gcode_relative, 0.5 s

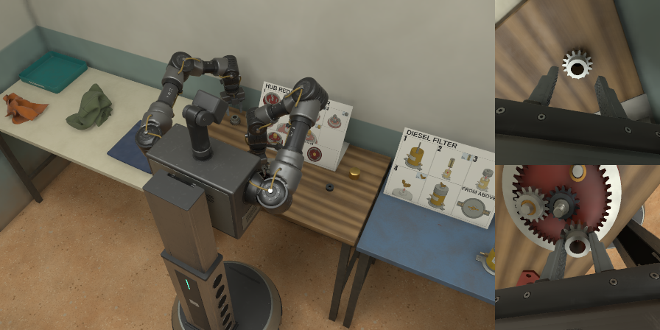R 342 -28 107, 0 0 -100, -70 -72 0, 33. L 630 287 73, 0 0 -100, 76 -65 0, 54. Base. Camera -710 -721 1565, 54 39 -75, 52 -85 -6

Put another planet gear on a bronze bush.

T1 G91 G1 X2.3 Y0.7 Z-3.1 A-3.0 B2.8 C-0.1 S0.2
